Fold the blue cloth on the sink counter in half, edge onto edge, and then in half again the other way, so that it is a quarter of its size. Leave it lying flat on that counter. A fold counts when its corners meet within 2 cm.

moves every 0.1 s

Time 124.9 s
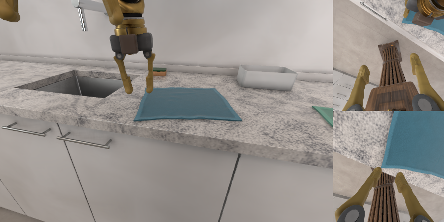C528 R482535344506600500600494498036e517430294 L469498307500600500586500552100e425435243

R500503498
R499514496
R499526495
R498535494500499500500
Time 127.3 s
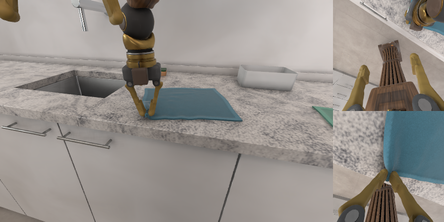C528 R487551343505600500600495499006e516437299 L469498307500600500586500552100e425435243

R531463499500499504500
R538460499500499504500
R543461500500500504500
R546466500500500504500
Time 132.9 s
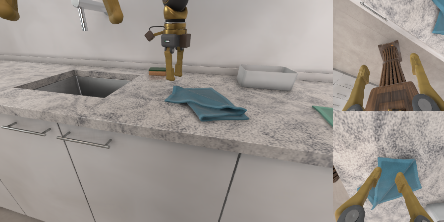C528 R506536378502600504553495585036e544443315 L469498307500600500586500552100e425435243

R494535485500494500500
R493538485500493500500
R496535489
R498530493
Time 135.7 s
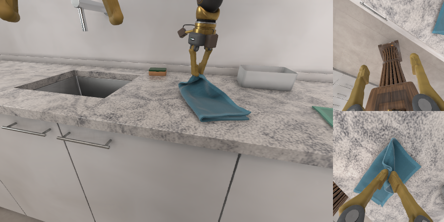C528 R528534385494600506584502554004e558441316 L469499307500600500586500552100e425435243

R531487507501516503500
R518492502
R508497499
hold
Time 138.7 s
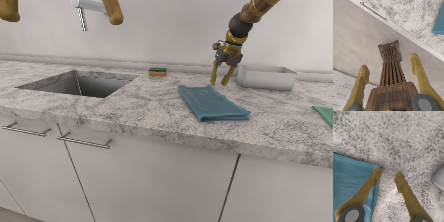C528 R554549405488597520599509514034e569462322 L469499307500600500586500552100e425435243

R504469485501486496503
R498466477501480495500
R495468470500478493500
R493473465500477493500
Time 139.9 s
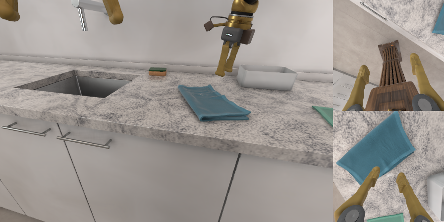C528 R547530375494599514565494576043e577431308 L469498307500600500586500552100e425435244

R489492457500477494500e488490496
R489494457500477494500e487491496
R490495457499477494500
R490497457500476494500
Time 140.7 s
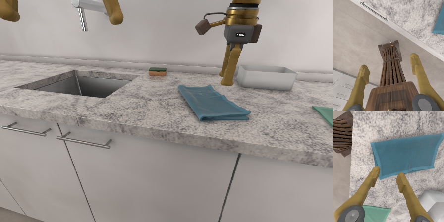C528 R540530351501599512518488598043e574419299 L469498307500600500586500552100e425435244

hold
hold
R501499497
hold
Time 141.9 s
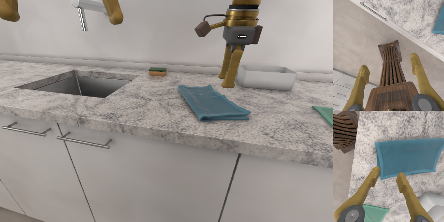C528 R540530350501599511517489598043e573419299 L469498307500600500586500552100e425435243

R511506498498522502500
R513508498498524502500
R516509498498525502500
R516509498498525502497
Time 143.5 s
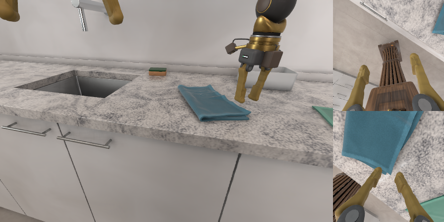C528 R556543349497600500595502531034e574425304 L469498307500600500586500552100e425435244

R506518498499517502500
R503521498
R502519498
R501516498500501500491
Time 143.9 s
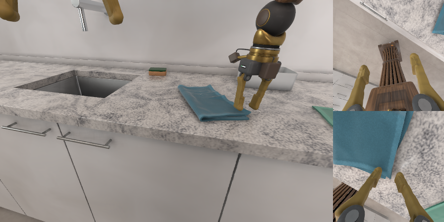C528 R557549349496600500598504519034e574429307 L469498307500600500586500552100e425435243

R499509498
R498505498500500500484
R496501498
R496500498500500500492
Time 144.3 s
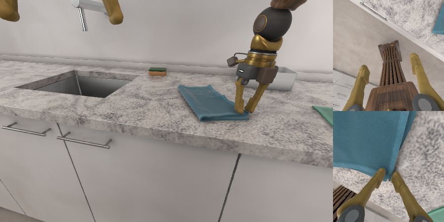C528 R556552349496600500598504519018e573431309 L469498307500600500586500552100e425435243

R495499498
R495499497500500500491
R495499497
R496499497
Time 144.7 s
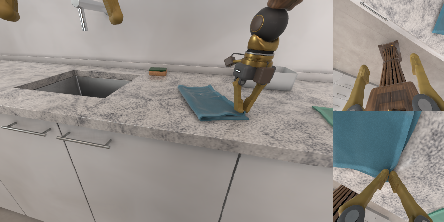C528 R554552349496600499598504519002e571430309 L469498307500600500586500552100e425435243

R498498498
R499497498
R500496498
R500494498
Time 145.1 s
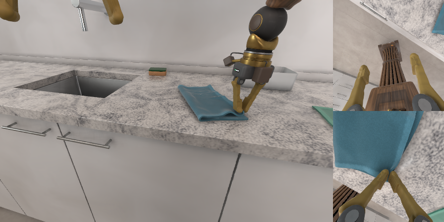C528 R553551349496600499598504519002e571430309 L469498307500600500586500552100e425435243

R498488499500501499500e491504504
R493480501501502498500e486499501
R484470504501502497500
R475462506501503497500
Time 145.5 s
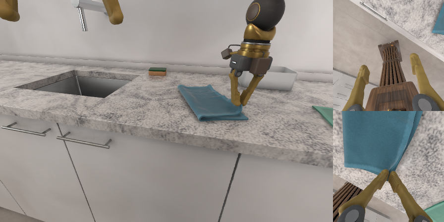C528 R550545350497600500598503517002e569427306 L469498307500600500586500552100e425435243

R469461506500503497500
R467466506500503498500
R475477504500502498500
hold
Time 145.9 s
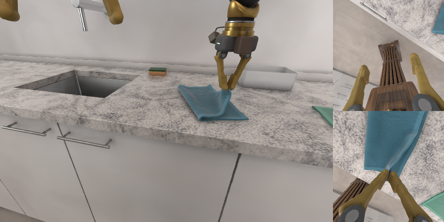C528 R541535352500600500599500514002e562421302 L469498307500600500586500552100e425435244

hold
hold
hold
hold
R497491499
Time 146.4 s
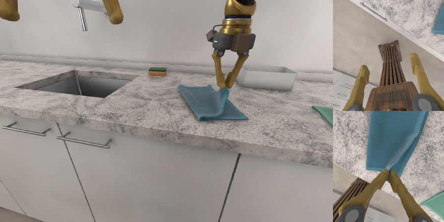C528 R540535352500600500599500514002e560421302 L469498307500600500586500552100e425435243

R492482500
R481472504
R471468508
R460473514
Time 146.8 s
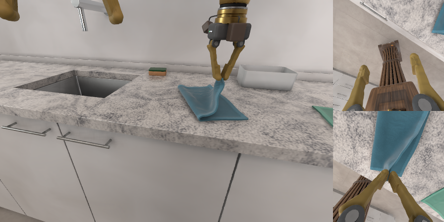C528 R536529353500600500599500514002e558418300 L469498307500600500586500552100e425435244

R454483519
R450498520
R450509519
R456515515
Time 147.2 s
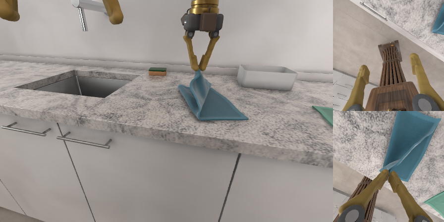C528 R520525360501600500599499514002e548422302 L469498307500600500586500552100e425435243

R466515511
R486508503
R508499495
R528491488
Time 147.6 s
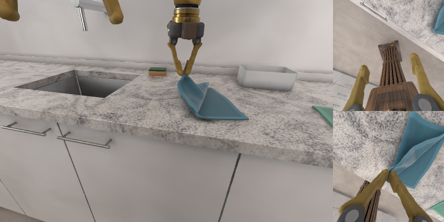C528 R512529362500600500599500514002e543426304 L469498307500600500586500552100e426435243

R542487483
R549491479
R552497478
R552504477
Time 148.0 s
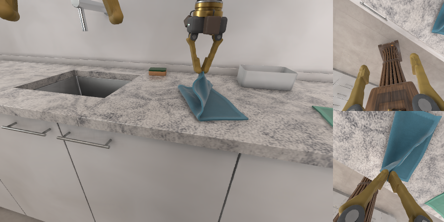C528 R524526358500600501599500514002e553420301 L469498307500600500586500552100e425435244

R551510478
R548514480
R543515483
R530511488
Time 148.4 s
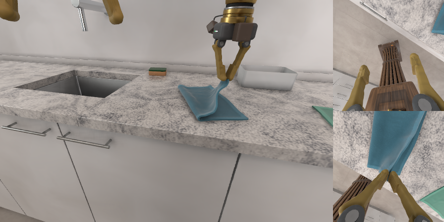C528 R539529352500600500599500514002e562418299 L469498307500600500586500552100e425435244

hold
hold
hold
hold
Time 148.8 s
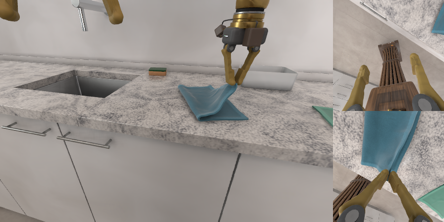C528 R545532350500600500599500514002e564418299 L469498307500600500586500552100e425435243

hold
R510509494
R518521490
R525534487
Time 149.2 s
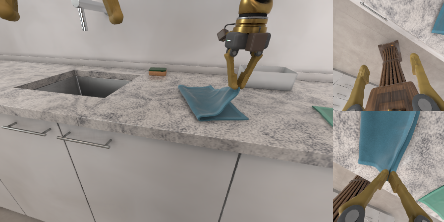C528 R548535348500600500599500514002e564419300 L469498307500600500586500552100e425435244

R526541488
R522541490
R517536493501500500518
R513524496
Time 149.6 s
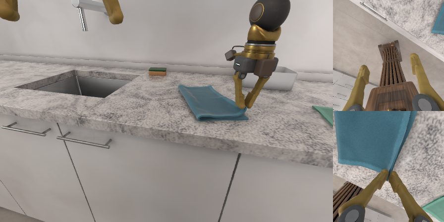C528 R554548346500600500599500514008e566425305 L469498307500600500586500552100e425435243

R513513498500500500534
R516504500
R519501501500500500509
R522500501e511512508
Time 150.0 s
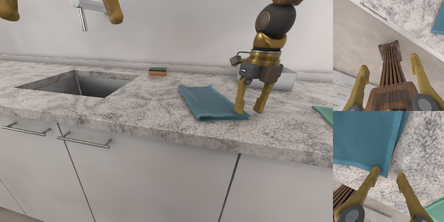C528 R559551346500600500599500514044e569428307 L469498307500600500586500552100e425435243

R523498502e512512507
R520493501e510508504
R515488501501499499500
R509482499501492499500
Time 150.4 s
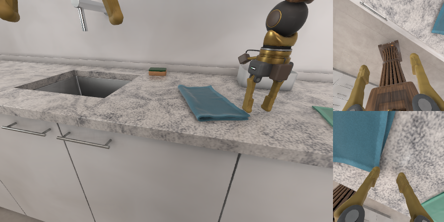C528 R564549347500600501599500515044e575428306 L469498307500600500586500552100e425435243

R503478499501484498500
R498476499502478498500
R495476500502475498500
R490478500502474498500
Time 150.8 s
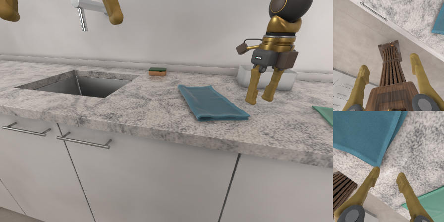C528 R563542347501600503593498537044e576423302 L469498307500600500586500552100e425435244

R487480500502474498500
R483483500502474498500
R481486501502474498500
R480488501502474498500
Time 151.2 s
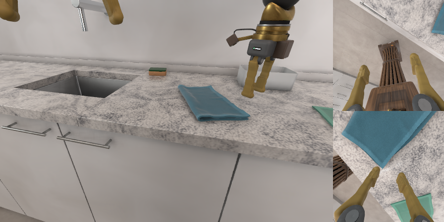C528 R558537348502600505579495561044e576420299 L469498307500600500586500552100e425435244

R479490501502474498500
R478491501502474498500
R478492501502473498500
R477493501502473498500
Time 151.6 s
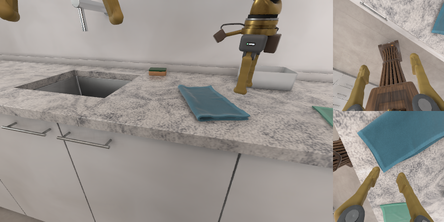C528 R551534349503600508558492581044e573419298 L469498307500600500586500552100e425435244

R478493501502474498500
R478492501502474498500
R478491501502474498500e494512513
R481491501502474498500e497512513
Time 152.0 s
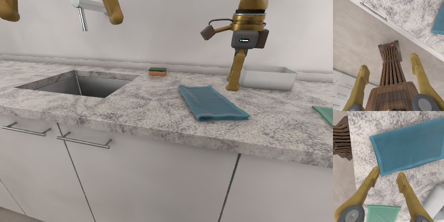C528 R543532350502599510532489594044e572419299 L469498307500600500586500552100e425435243

R485491500502475499500e499513513
R491493500501482499500
R496496499
hold
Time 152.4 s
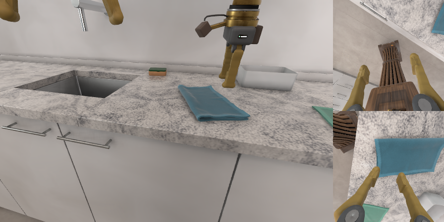C528 R540530350501599512514488598044e574419299 L469498307500600500586500552100e425435244

hold
hold
R502516493501492500500
R502533489501484500500
R503548486500478500500
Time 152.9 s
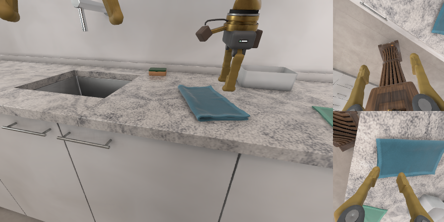C528 R540534349501599512507488599044e573420300 L469498307500600500586500552100e425435244

R503551487500477500500
R503545489500482500500
R502535493
R501525495
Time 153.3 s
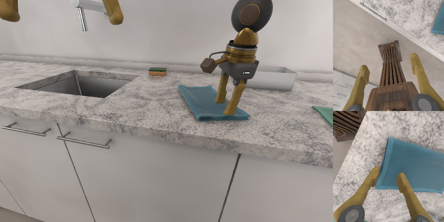C528 R540548346498599511487488599044e568427307 L469498307500600500586500552100e425435243

R500518498501499500489
R500511500
R500506502500500500482
R500502504
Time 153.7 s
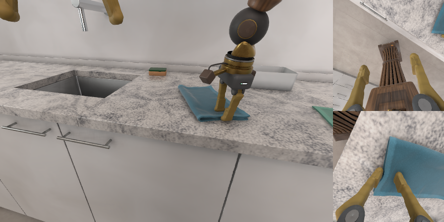C528 R540554346498599512486488598024e565430309 L469498307500600500586500552100e425435243

R500501504500500500490
R500500505501500500490
R500501505501500500493
R499501505501500500494
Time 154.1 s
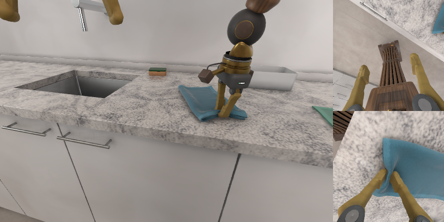C528 R540554349498599512486488598008e566431310 L469498307500600500586500552100e425435243

R500501505
R500500503
R500499501500499500500
R500498499
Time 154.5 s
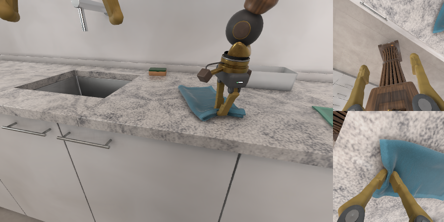C528 R540554350498599512486488598008e567432311 L469498307500600500586500552100e425435244

R500496499
R500489503499500500500
R499481507498501500500
R498469516497502500500
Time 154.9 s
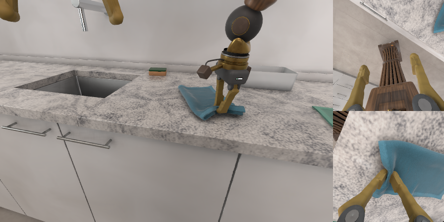C528 R539551351498599511486489598007e570432310 L469498307500600500586500552100e425435243

R496459524496502500500
R494456533496502499500
R493458539496502499500
R492465541496502500500
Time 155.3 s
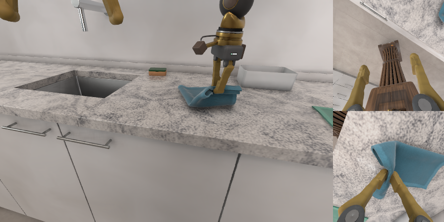C528 R538540359498600507488493599007e576432309 L469498307500600500586500552100e425435244

R493472539496502500500
R495481527
R498489514
hold
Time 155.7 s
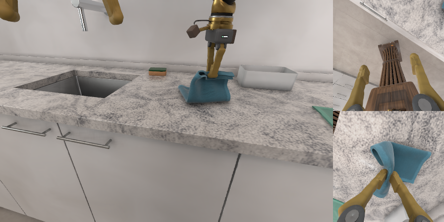C528 R535532371498600502489497599007e575436312 L469498307500600500586500552100e425435243

hold
hold
hold
hold
R502499511500501500500
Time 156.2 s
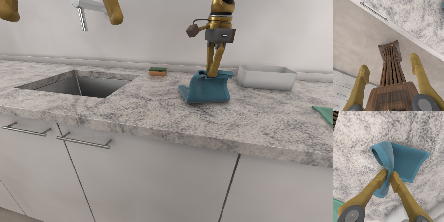C528 R535532372498600503490497599007e574436312 L469498307500600500586500552100e425435243

R502500523499501500500
R502507535
R501515538498501499500
R500526534
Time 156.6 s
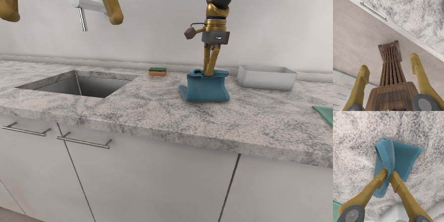C528 R535534383499600501491499600007e570444316 L469498307500600500586500552100e425435243

R500532528498502499500
R500535518498501500500
R500533510498501500513
R500523505500500500500
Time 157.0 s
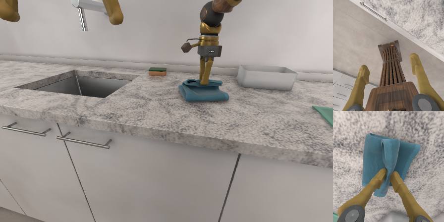C528 R534544390499600498492502600011e562458322 L469498307500600500586500552100e425435243

R500512505503500500531
R501502509507500501500
R501498514511500501520
R500496520514500502500
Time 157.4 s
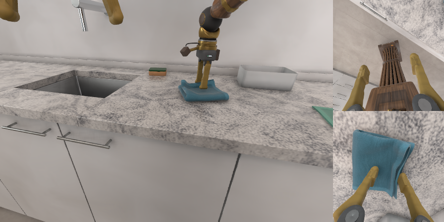C528 R534547396498600505492495600051e560462323 L469498307500600500586500552100e425435243

R499494525517500502500
R499492527519500503500
R498489525518500503480
R493481511511500501500
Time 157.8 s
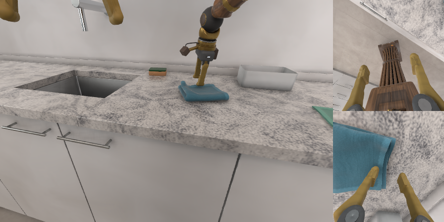C528 R533546405495598521492479597048e560462323 L469498307500600500586500552100e425435243

R486474495503500500462
R475476479496500498500
R468485469492500498500
R465501464490500497500
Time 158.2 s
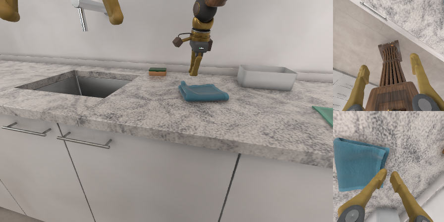C528 R525538403495598521493479597010e557457322 L469498307500600500586500552100e425435244

R468515464490500497500
R477528470
R488535477
R496534483497499499500
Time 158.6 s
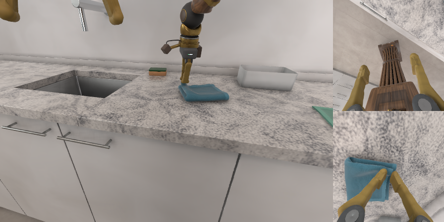C528 R517544397497599515493485599010e551459322 L469498307500600500586500552100e425435243

R501528487
R502519489
hold
R502506489
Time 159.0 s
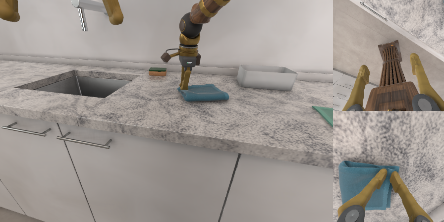C528 R517551397497599514493486599010e550463322 L469498307500600500586500552100e425435244

hold
hold
hold
hold
R502493489
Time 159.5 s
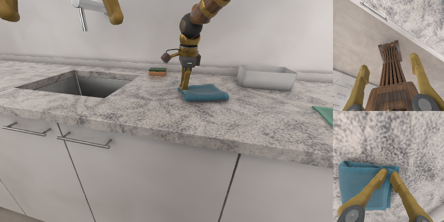C528 R517551397497599514493486599010e550464322 L469498307500600500586500552100e425435244

R502481490
R502466490e493505500
R503455489499500500534
R512448486497503500500
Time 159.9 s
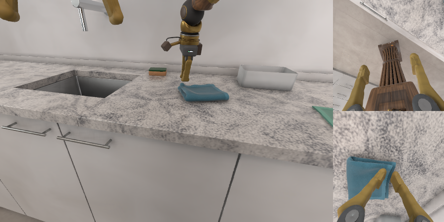C528 R518540397497599515493485599020e552458321 L469498307500600500586500552100e425435243

R525446482496507499540
R539452476494510499540
R549461469493511499540
R557468466492512499532
